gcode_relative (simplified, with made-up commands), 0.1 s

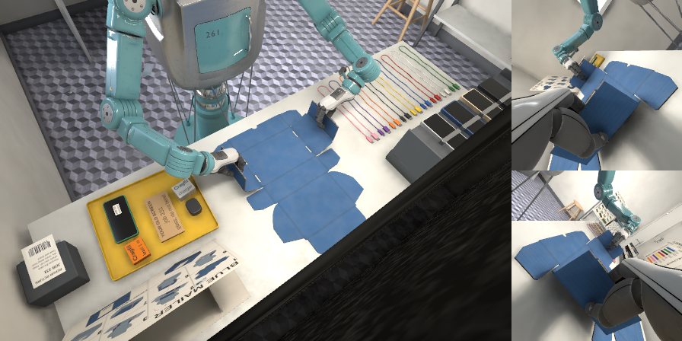R 495 -185 62, 17 22 -96, -4 98 22, 0, tips 15 40 122, 20 53 124, 5 53 124. L 494 179 61, 17 -22 -96, 4 98 -22, 0, tips 15 -39 122, 18 -52 124, 4 -52 124. Base. Camera 892 -429 890, -38 32 -87, 56 83 6

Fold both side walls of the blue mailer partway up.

T2 M100 (middle) 0.0 -1.2 0.1
